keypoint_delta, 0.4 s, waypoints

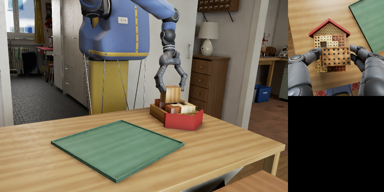R 151 238 1178, 12 93 -36, -95 0 -32, 78, tips 0 -50 176, 15 49 178, -15 52 178. Camera 405, 1 24 97, 100 -5 0

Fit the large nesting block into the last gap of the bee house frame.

R500507498485501497514501506t500518497i500483498m500486499
